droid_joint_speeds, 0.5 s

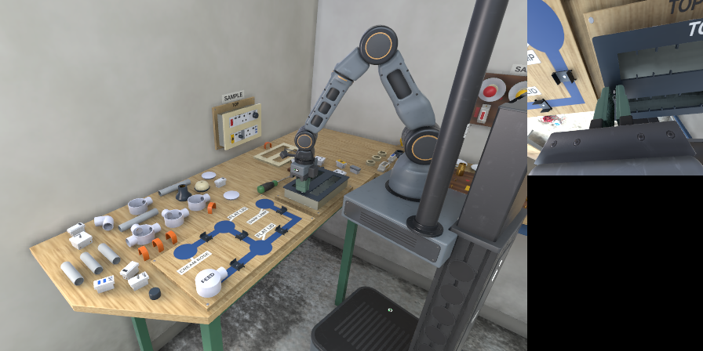R joints -33 27 128 -1 25 -157, 354 193 78, 1 0 -100, 20 -98 0, 8. Torso joints 577. Base. Camera -288 922 626, 68 -57 -46, -65 -76 0

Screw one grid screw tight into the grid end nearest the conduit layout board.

[0.00, 0.03, -0.01, 0.00, -0.02, 0.01, 1.00, 0.000, 0.000, 0.000, 0.000]
